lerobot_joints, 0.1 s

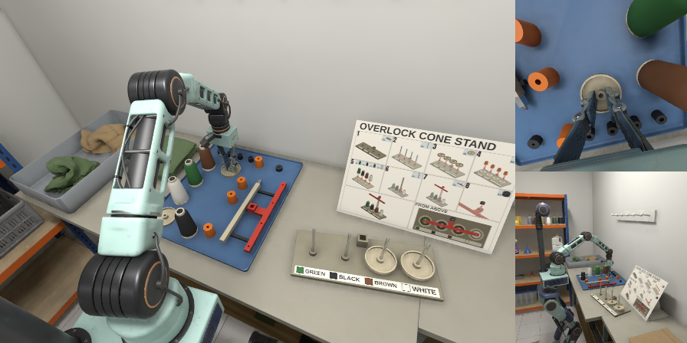R joints -11 55 -2 73 3 51 18, 631 103 30, 0 0 -100, 18 98 0, 19. Torso joints 352. Base. Camera -94 -318 757, 67 29 -68, 29 -95 -11
{"j1.pos": -11.0, "j2.pos": 55.4, "j3.pos": -2.2, "j4.pos": 73.4, "j5.pos": 2.6, "j6.pos": 51.2, "j7.pos": 18.3, "grip.pos": 14, "t1.pos": 351.9, "forward.pos": 0.0, "left.pos": 0.0, "turn_left.pos": 0.0}

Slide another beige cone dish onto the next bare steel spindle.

{"j1.pos": -11.0, "j2.pos": 54.7, "j3.pos": -2.3, "j4.pos": 73.6, "j5.pos": 2.5, "j6.pos": 51.8, "j7.pos": 18.3, "grip.pos": 0, "t1.pos": 352.0, "forward.pos": 0.0, "left.pos": 0.0, "turn_left.pos": 0.0}
